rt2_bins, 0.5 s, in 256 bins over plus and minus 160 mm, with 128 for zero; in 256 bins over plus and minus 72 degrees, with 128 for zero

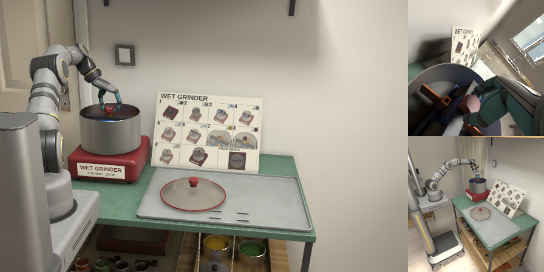R 587 -6 1045, 0 1 -100, -6 -100 -1, 33, tips 10 15 104, 20 62 105, 4 61 106. Base. Camera -795 -447 1506, 93 6 -37, 8 -100 4

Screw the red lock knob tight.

0 128 128 128 128 128 218 109 129 121 128 128 133 128 129 135 128 128 128 128
